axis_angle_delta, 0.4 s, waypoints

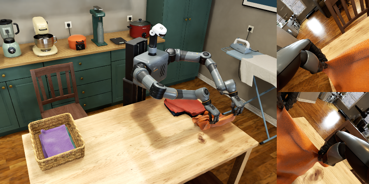R 644 -53 895, 4 -1 -100, 100 -8 4, 1, tips 17 36 124, 24 53 125, 6 55 126, -13 47 121. L 737 140 895, 4 -1 -100, -95 32 -4, 0, tips 16 -39 123, 24 -53 125, 6 -52 125, -13 -47 121. Base. Camera 1009 -1409 1915, -52 67 -53, 78 62 3

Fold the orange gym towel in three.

right position: 0.1 0.0 4.9; rotation: -0.01 -0.73 -0.68 1.0; gripper: 0.0; thumb: 0.5 3.5 -1.8; index: -0.2 -2.1 -1.0; middle: 0.0 -1.2 -0.6; ring: 0.0 0.0 0.0
left position: 0.0 -0.1 4.8; rotation: -0.21 -0.90 -0.37 0.9; thumb: 0.5 -3.2 -1.6; index: -0.2 2.0 -1.0; middle: 0.0 1.2 -0.6; ring: 0.0 0.0 0.0
base: 0.0 0.0 0.0
